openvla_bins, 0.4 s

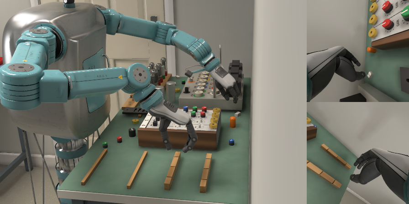R 66 119 1104, 5 93 36, 97 4 -23, 30, tips 15 24 124, 24 69 126, 6 69 125. L 296 -11 1551, 36 74 56, -59 -28 76, 13, tips 15 -27 124, 15 -66 125, 7 -44 74. Base. Camera 643, -6 -93 -36

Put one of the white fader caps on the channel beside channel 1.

128 128 128 128 128 128 79 128 128 128 128 128 128 128 128 128 150 147 151 131 106 107 36 128 128 128 128 128 128 128 128 128 128 128 128
